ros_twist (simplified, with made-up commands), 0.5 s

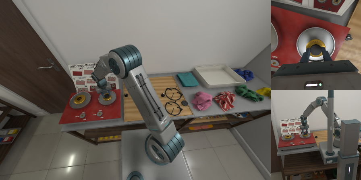R 473 350 130, 0 0 -100, 34 -94 0, 41. Base. Camera 0 144 759, 63 -6 -78, -9 -100 0

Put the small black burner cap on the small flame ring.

twist: {linear: {x: 0.001, y: 0.000, z: -0.003}, angular: {x: 0.00, y: 0.00, z: 0.00}}
gripper: {position: 0.031}
cmd_vel: {linear: {x: 0.000, y: 0.000}, angular: {z: 0.000}}
